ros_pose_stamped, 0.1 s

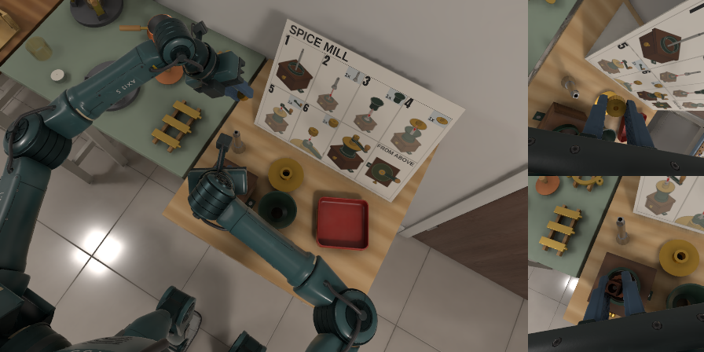R 488 113 155, 44 28 -85, 54 -84 0, 17. L 644 158 221, 30 -41 -86, 36 -79 50, 25. Base. Camera 304 -106 927, 27 17 -95, 52 -86 0
right_pose: {position: {x: 0.4879, y: 0.1134, z: 0.1552}, orientation: {x: -0.923, y: -0.272, z: -0.261, w: 0.077}}
right_gripper: {position: 0.0170}
left_pose: {position: {x: 0.6436, y: 0.1578, z: 0.2207}, orientation: {x: 0.941, y: 0.217, z: 0.102, w: 0.240}}
left_gripper: {position: 0.0246}
base: {forward: 0.0000, left: 0.0000, turn_left: 0.000}

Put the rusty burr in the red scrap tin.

right_pose: {position: {x: 0.4874, y: 0.1143, z: 0.2082}, orientation: {x: -0.923, y: -0.273, z: -0.261, w: 0.078}}
right_gripper: {position: 0.0087}
left_pose: {position: {x: 0.6432, y: 0.1580, z: 0.2211}, orientation: {x: 0.941, y: 0.217, z: 0.102, w: 0.240}}
left_gripper: {position: 0.0154}
base: {forward: -0.0001, left: 0.0001, turn_left: 0.000}
